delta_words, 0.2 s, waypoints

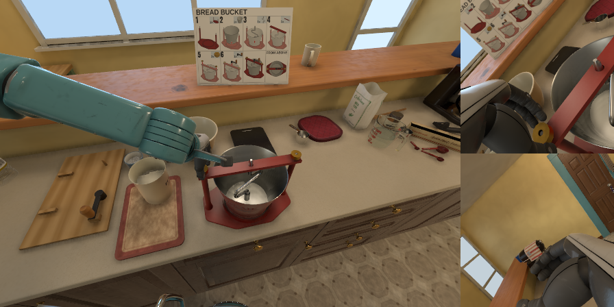R 483 61 355, 8 14 99, 100 0 -8, 40, tips 15 19 124, 21 74 125, 4 74 125. L -71 373 310, 1 100 -1, -2 -1 -100, 33, tips 15 -23 124, 24 -70 126, 6 -71 125. Base. Head 5 46. Camera 590, 0 72 70, 100 0 0

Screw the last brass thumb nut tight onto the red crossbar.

R right 0 tipaway 0t500501500i500500500m500500500 L right 1 away 1 ccw 27 tipleft 1 close 16t500490500i499507500m500511500 B500500500
